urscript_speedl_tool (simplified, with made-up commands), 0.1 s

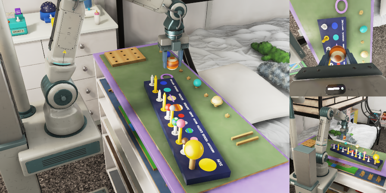R 104 581 1103, 0 100 1, 97 0 22, 49. Base. Camera 754, -1 56 83, 100 1 0

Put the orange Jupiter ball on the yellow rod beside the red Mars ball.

speedl(in_tool([-0.191, -0.107, -0.038, 0.00, 0.00, 0.00]), a=5)
rq_move(164)
set_base([0.000, 0.000, 0.00])
